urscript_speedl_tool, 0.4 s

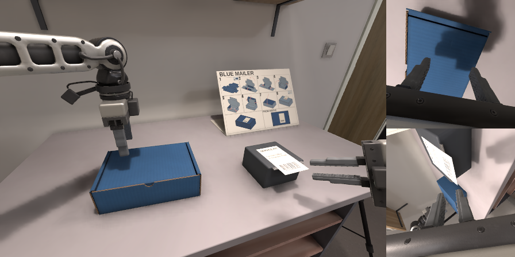R 275 234 271, -71 42 56, 14 87 -47, 20. L -175 215 354, 0 100 0, -24 0 97, 70. Base. Camera 348, 0 44 90, 100 0 0

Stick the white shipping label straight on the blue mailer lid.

speedl(in_tool([0.015, 0.035, 0.015, 0.00, 0.00, 0.00]), a=5) # right
rq_move(208) # right
speedl(in_tool([0.000, 0.000, 0.000, 0.00, 0.00, 0.00]), a=5) # left
rq_move(92) # left
set_base([0.000, 0.000, 0.000])
